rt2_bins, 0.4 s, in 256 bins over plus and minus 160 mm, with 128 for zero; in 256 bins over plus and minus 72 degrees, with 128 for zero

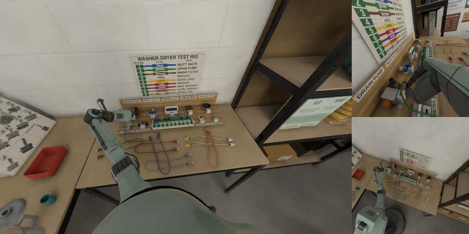R 801 127 937, 68 -9 -73, -20 -98 -7, 1, tips 17 43 147, 21 71 150, 8 54 76, -14 51 68. Base. Head -17 46. Camera 107 -23 1547, 67 -20 -72, -29 -96 0

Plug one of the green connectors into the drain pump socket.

0 134 127 118 125 134 127 255 128 128 128 128 128 128 128 128 128 128 128 128 128 128 128 128 128
